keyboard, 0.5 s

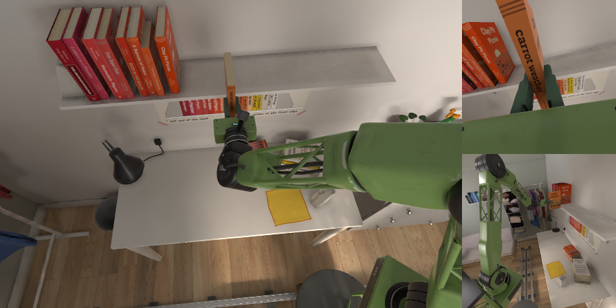R -8 564 514, -9 0 100, 100 -1 9, 19. Base. Camera 2093, -1 87 50, 100 2 0

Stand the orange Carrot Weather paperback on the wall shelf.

> a1 r10 w1 j1 x10
